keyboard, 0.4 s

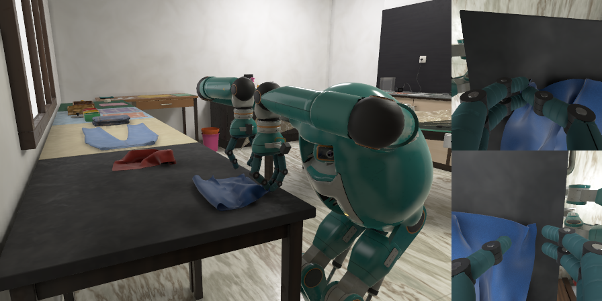R 51 296 1045, 0 100 1, 91 0 41, 36, tips 0 -27 146, 12 26 147, -12 26 147. L 105 303 844, 0 100 0, -91 0 -42, 0, tips 0 3 140, 12 -6 144, -12 -6 144. Base. Camera 1188, -1 24 97, 100 2 0

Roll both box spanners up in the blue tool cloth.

R> d7 f35 s11 e1 x1
